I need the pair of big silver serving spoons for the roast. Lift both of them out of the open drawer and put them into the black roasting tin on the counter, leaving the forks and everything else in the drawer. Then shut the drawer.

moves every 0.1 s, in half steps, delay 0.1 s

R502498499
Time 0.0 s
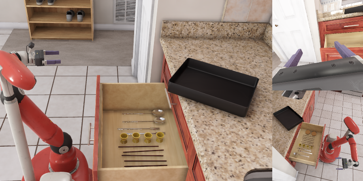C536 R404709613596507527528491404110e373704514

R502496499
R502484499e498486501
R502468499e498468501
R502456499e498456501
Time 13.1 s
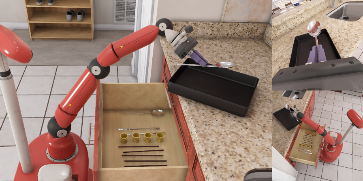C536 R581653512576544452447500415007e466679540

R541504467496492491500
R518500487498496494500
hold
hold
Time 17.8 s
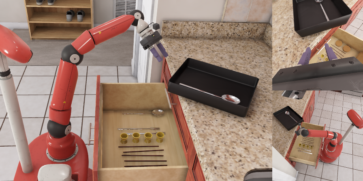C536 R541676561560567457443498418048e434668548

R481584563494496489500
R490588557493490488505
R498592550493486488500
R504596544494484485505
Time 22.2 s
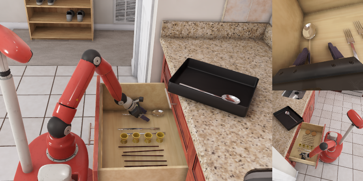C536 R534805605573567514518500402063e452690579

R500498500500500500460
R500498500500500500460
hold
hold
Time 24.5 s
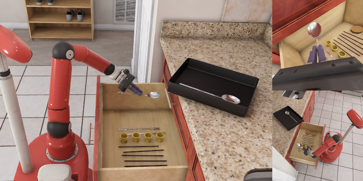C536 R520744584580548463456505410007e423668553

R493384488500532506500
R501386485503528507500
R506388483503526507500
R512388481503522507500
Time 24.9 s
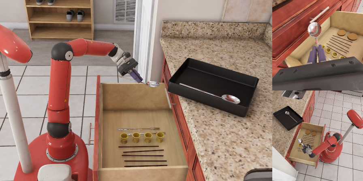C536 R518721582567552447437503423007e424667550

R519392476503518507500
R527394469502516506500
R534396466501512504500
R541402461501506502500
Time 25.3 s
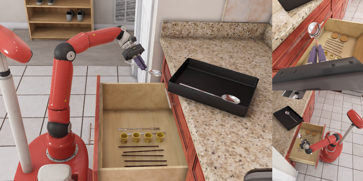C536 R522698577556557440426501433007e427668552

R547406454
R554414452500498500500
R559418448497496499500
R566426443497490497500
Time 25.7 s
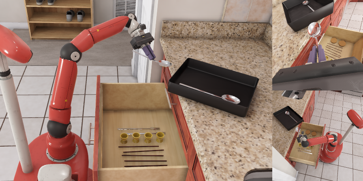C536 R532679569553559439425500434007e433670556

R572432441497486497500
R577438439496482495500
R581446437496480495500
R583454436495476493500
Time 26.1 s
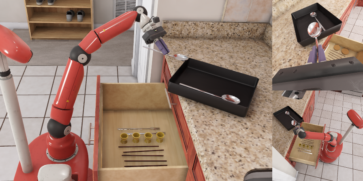C536 R547665557559557443431499428007e444673556

R587462435496474491500
R588468434496472491500
R588474434496472491500
R590482434493472488500
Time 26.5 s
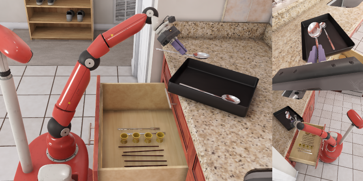C536 R565657543571552453445500417007e455676550

R588488434494472485500
R587496437494474485500
R582498439496478484500
R563500452496484484500
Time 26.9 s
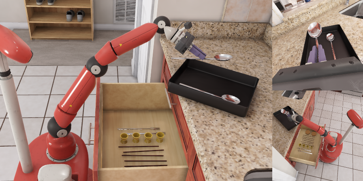C536 R584654529583544466462500407007e464678541

R541500467498488488500
R518500487499494492500
hold
hold
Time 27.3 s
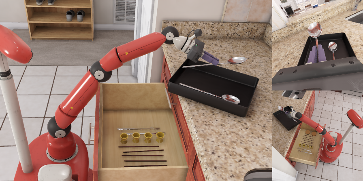C536 R594655521589536473470500404007e468680535

hold
R498498501
hold
R498504501501500502500
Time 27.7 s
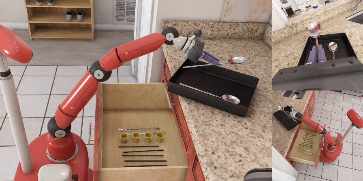C536 R594655521589536472470501405007e468680535

R500516500500500504500
R503532501501498508500
R503548501502498512500
R503558501506500515500
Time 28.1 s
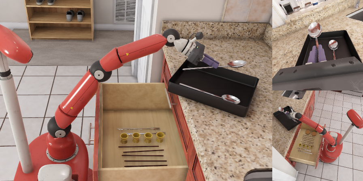C536 R595660522588540474471500404007e468680535

R503564501506500517500
R504566500505500518500
R504564500504500516500
R503556501502500512500
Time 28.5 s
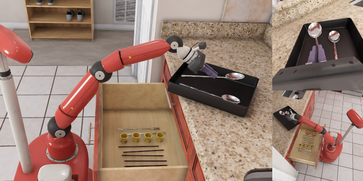C536 R596673522582551475471500404007e469680535

R500546500
R498534501
R498522501
R498510501500500500517
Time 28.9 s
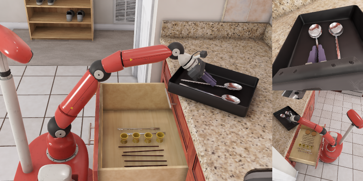C536 R597683522580555476471500404007e468680536

hold
hold
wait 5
R498500501
hold
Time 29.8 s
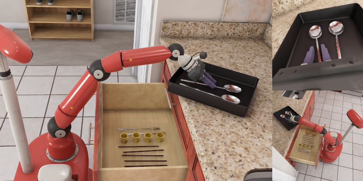C536 R597684522580555476471500404024e467679536

hold
hold
R486484508500502500500
R473466519501506502500
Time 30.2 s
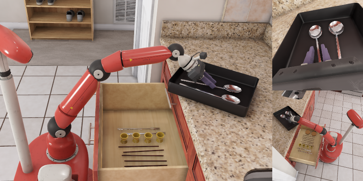C536 R597684522580555475471500404024e467679536

R457450538502512506500
R445446553503518507500
R433446566503520507500
R425454573503520507500
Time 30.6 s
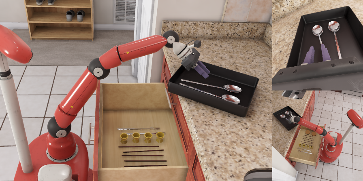C536 R587674530575558469462500408024e466679540

R420464577503520507500
R418474583505518507500
R415484581504514505500
R413492580502512506500
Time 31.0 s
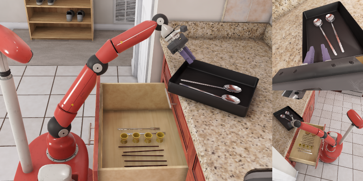C536 R571667547568562461450500413024e463679548

R413500580502508506500
R417510579504506505500
R414518578
R415526575501502504500
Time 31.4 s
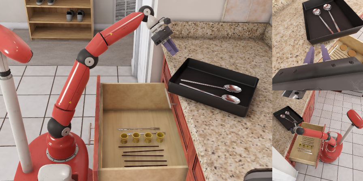C536 R554668564564565459446501416024e451675554

R415532575501500504500
R416538573503500503500
R417542568503498503500
R416544566501496504500
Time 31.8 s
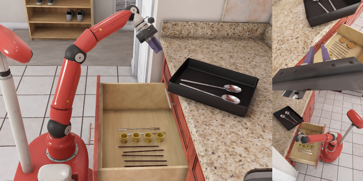C536 R536676580563567460446501416024e437671555

R417548564501496504500
R417550564501496504500
R416554560
R417554557501498502500
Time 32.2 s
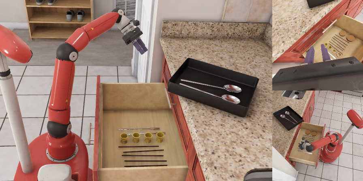C536 R519686594563568462448500414024e429668552

R416554555500496500500
R415552552
R412552549497498499500
R409552547
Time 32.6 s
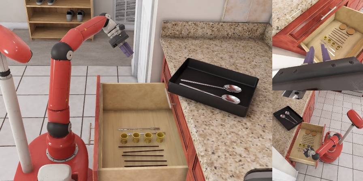C536 R501697606564568463450500413024e423668551

R408552544497498499500
R408552539497498497500
R408554533497498497500
R406556529497496497500
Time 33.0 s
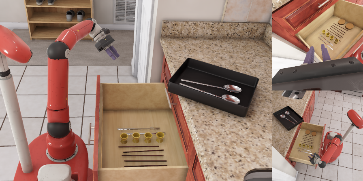C536 R481709615566565462451499413024e418668553

R407560520497492497500
R409566513497490499500
R416572504500486500500
R422578498501482502500
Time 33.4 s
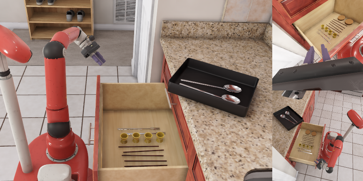C536 R462722619570563465457498410024e414668554

R433584487501476504500
R446584482502474506500
R464580477505474507500
R476574477505476507500
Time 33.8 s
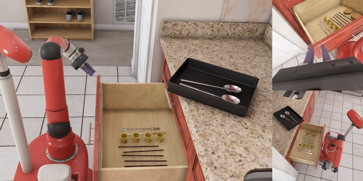C536 R449740617574564478473499404024e411667550

R491566476504478509500
R502558478502480510500
R522540485502486506500
R536522493501492504500
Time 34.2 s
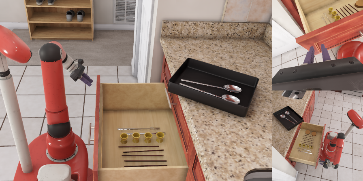C536 R447753612573568491488500401024e412666545

R547508499
R555502503
R574500504500500500503
R599500507500500500503
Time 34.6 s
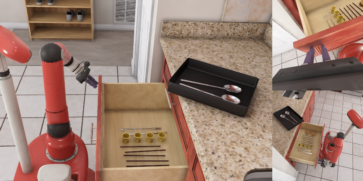C536 R457755612572569493491500400024e414666544

R611500509
R615498510
R617498509e512508532
R617498509
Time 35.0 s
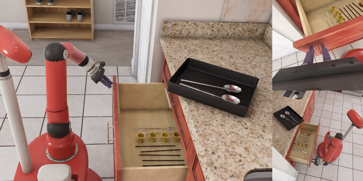C536 R479755614572570493490500400026e417666547

R615498510
R617498509
R617498509
R612498509
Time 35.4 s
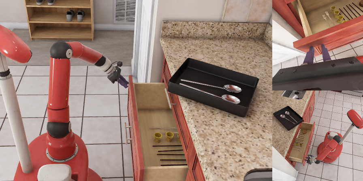C536 R503755616571570493490500400026e421669556

R608498508
R602498508
R595498507
R584498507
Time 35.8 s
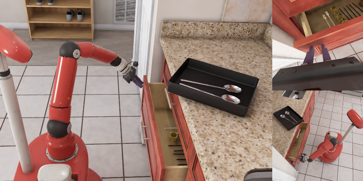C536 R525755618571570493490500400026e429673565

R575498506
R566496505
R555496505
R542496503
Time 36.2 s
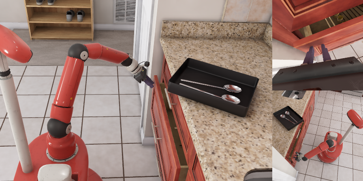C536 R541755619571570493490500400026e438678570

R533498502
R529498502
R524498502
R517498500
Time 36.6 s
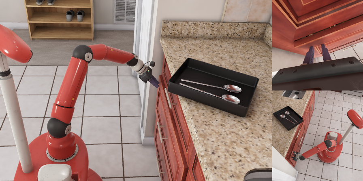C536 R548755620572569493491500400027e443681572

hold
hold
hold
hold
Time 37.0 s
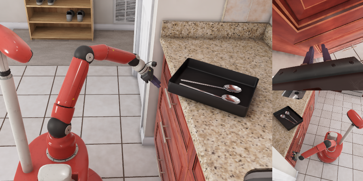C536 R550755620572569493491500400027e444682573

hold
hold
R499496496
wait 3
R487494499500500500507
R471486498500500500522
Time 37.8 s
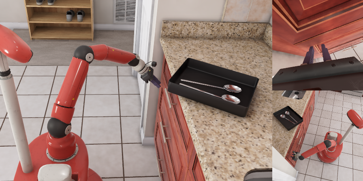C536 R550755619572569493491500400027e444682572

R451478495
R438472494500502500518
R429470493
R433470493500500500508
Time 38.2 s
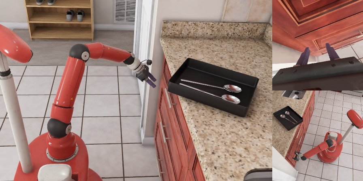C536 R541751619572569493490500400062e438677569

R447476495
R462484495
R480492497
R493496498
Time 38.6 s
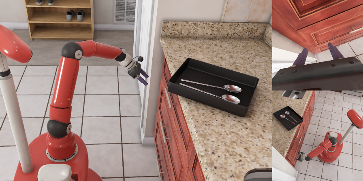C536 R529746618572569493491500400070e432673563

hold
hold
hold
hold
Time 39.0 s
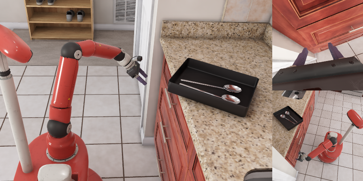C536 R528746618572569493490500400070e431673562

hold
hold
hold
hold
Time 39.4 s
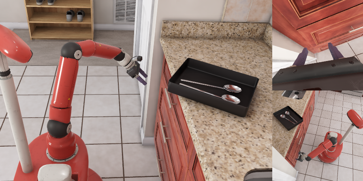C536 R528746618572569493490500400070e431673562

hold
hold
hold
hold
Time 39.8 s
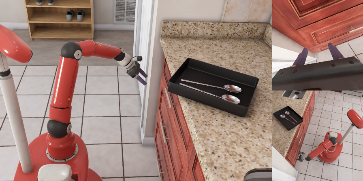C536 R528746618572569493490500400070e431673562

done
